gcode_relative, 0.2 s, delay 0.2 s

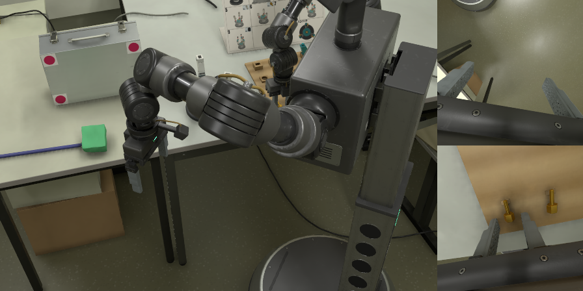R 325 -347 29, 0 0 -100, -75 -67 0, 36. L 359 455 483, 0 0 -100, 0 100 0, 110. Base. Camera -198 1213 1494, 31 -63 -71, -91 -42 -3

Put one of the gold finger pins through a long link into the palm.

T1 G91 G1 X0.0 Y0.4 Z-0.6
